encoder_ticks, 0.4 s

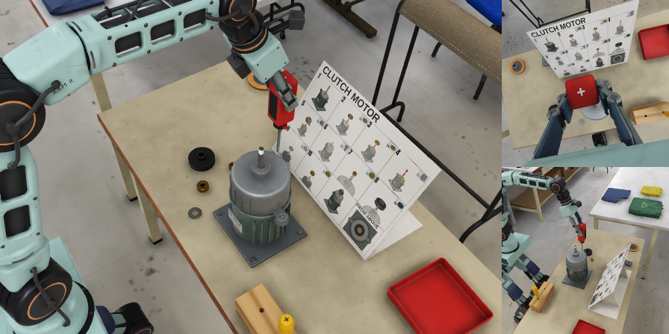R joints -19 9 -12 86 0 61 7, 582 64 437, 41 1 -91, 1 -100 -1, 41. Torso joints 306. Base. Camera 141 -516 1130, 33 52 -79, 84 -54 0
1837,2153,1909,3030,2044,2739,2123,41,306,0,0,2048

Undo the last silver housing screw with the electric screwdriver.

1908,2089,1877,3167,2080,2662,2003,28,306,0,0,2048
